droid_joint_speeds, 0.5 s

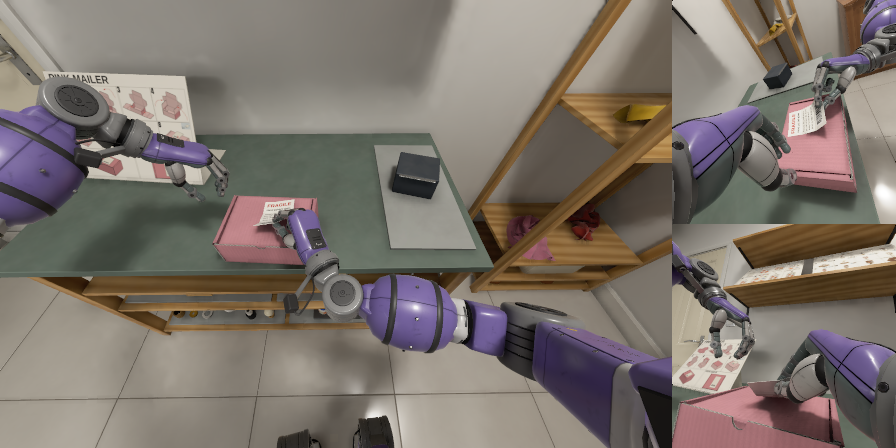R joints 55 27 -72 107 117 48 -57, 509 68 865, 66 59 -47, 65 -14 74, 0, tips 16 43 124, 17 53 125, 6 45 63, -10 43 56. L joints 90 44 -50 75 96 -79 -48, 576 205 911, -6 -4 -100, -33 94 -2, 24, tips 15 -28 124, 21 -66 125, 4 -66 125, -13 -67 122. Torso joints 394. Base. Head -9 52. Camera 173 -11 1266, 61 -9 -78, -15 -99 0

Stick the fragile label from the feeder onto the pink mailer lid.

[-0.10, -0.21, 0.01, -0.04, -0.06, 0.30, -0.17, 1.00, 0.000, 0.000, 0.000, 0.000, 0.000, 0.000, 0.000, 0.000, 0.000, 0.000, 0.000, 0.000, 0.00, 0.00, 0.00, 0.00, 0.00, 0.00, 0.00, 0.75, 0.000, 0.000, 0.000, 0.000, 0.000, 0.000, 0.000, 0.000, 0.000, 0.000, 0.000, 0.000, 0.000, 0.000, 0.000, 0.000, 0.00, 0.00]
